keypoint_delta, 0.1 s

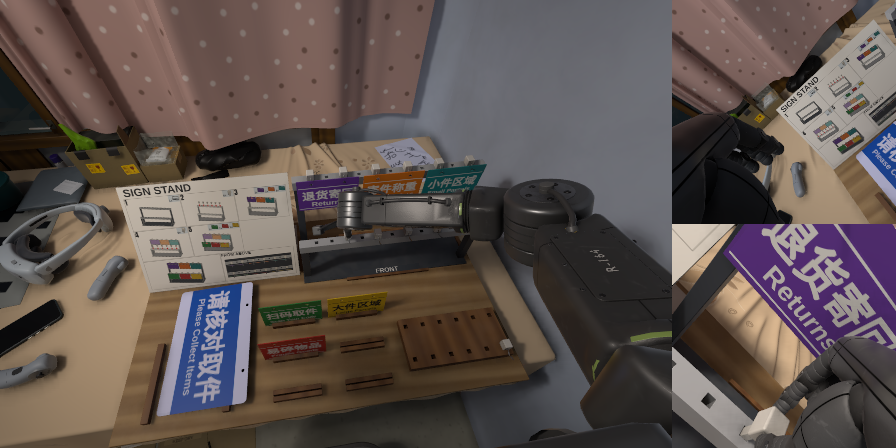R 30 599 483, 11 99 2, -14 0 99, 8, tips 13 24 104, 13 52 106, 6 38 53, -8 36 48, -18 35 43. L -411 239 80, 0 100 0, 14 0 -99, 81, tips 13 10 103, 18 -89 104, 3 -90 105, -11 -90 102, -24 -88 86. Base. Head -8 50. Camera 821, 0 77 64, 100 0 0

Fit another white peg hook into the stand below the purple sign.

R500503500499500508501500492t501512497i502487496m500500500r500500500l501499501 L500500500500500500500500500
